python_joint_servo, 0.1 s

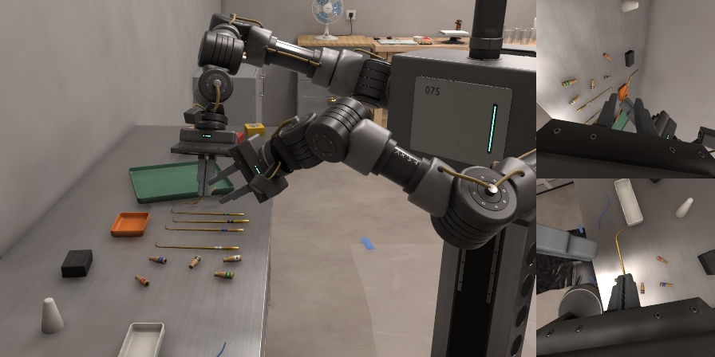R joints 117 50 -110 108 -60 6 -71, 587 -292 195, 36 28 -89, 66 -75 3, 2. L joints 75 -5 -56 77 -60 -25 -10, 599 -224 222, 32 -76 -56, 21 -52 83, 30. Torso joints 712. Camera 1188 543 606, -64 -69 -35, -73 68 0
right.servo_j([2.039, 0.869, -1.914, 1.890, -1.051, 0.110, -1.234])
right.gripper.move(0.002)
left.servo_j([1.316, -0.085, -0.970, 1.351, -1.047, -0.444, -0.183])
left.gripper.move(0.030)
torso.move(0.712)

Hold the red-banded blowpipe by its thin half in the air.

right.gripper.move(0.000)
left.servo_j([1.316, -0.093, -0.975, 1.336, -1.038, -0.443, -0.194])
